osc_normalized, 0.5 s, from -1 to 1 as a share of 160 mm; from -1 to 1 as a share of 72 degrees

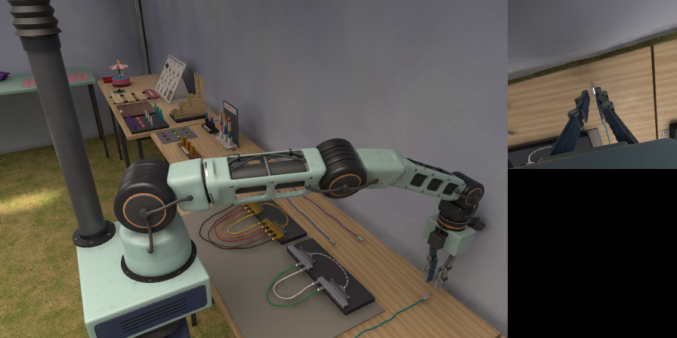R 700 -172 71, -1 0 -100, 1 -100 0, 16. Base. Camera -49 -586 791, 40 79 -47, 89 -46 -1

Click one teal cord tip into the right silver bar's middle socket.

[-0.083, -0.012, -0.234, 0.000, 0.000, 0.011, 0.77, 0.000, 0.000, 0.000]
